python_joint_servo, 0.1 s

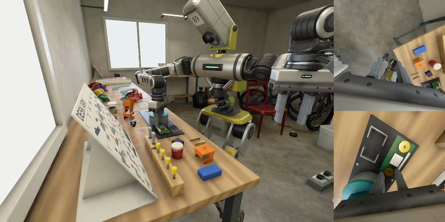R joints 72 41 -83 119 -104 92 -37, 361 -126 42, 0 1 -100, 91 41 0, 29. L joints 143 86 -125 117 -78 105 63, 328 391 209, 0 0 -100, 53 -85 0, 38. Torso joints 382. Base. Camera 796 471 352, -60 -73 -32, -77 64 -1
right.servo_j([1.264, 0.719, -1.456, 2.081, -1.816, 1.598, -0.648])
right.gripper.move(0.029)
left.servo_j([2.501, 1.495, -2.174, 2.035, -1.364, 1.837, 1.107])
left.gripper.move(0.038)
torso.move(0.382)
base.move(0.000, 0.000, 0.000)

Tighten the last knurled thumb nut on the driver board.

right.servo_j([1.250, 0.720, -1.443, 2.089, -1.824, 1.608, -0.367])
right.gripper.move(0.019)
left.servo_j([2.501, 1.496, -2.174, 2.035, -1.365, 1.837, 1.107])
